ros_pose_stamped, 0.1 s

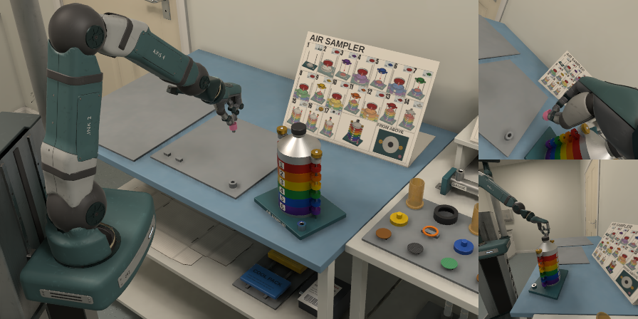R 247 480 231, 7 16 -98, 38 91 18, 0, tips 17 38 124, 16 57 125, 7 44 63. Base. Camera 658 -908 1085, -23 80 -56, 97 24 -6
pose: {position: {x: 0.2471, y: 0.4803, z: 0.2312}, orientation: {x: 0.197, y: 0.976, z: 0.087, w: 0.019}}
gripper: {position: 0.0000}
thumb: {thumb_x: 0.0173, thumb_y: 0.0379, thumb_z: 0.1238}
index: {index_x: 0.0160, index_y: 0.0565, index_z: 0.1248}
middle: {middle_x: 0.0067, middle_y: 0.0442, middle_z: 0.0632}
base: {forward: 0.0000, left: 0.0000, turn_left: 0.000}

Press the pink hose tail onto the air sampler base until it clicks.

pose: {position: {x: 0.2645, y: 0.4682, z: 0.2801}, orientation: {x: 0.218, y: 0.972, z: 0.082, w: 0.021}}
thumb: {thumb_x: 0.0193, thumb_y: 0.0567, thumb_z: 0.1163}
index: {index_x: 0.0190, index_y: 0.0394, index_z: 0.1177}
middle: {middle_x: 0.0066, middle_y: 0.0442, middle_z: 0.0631}
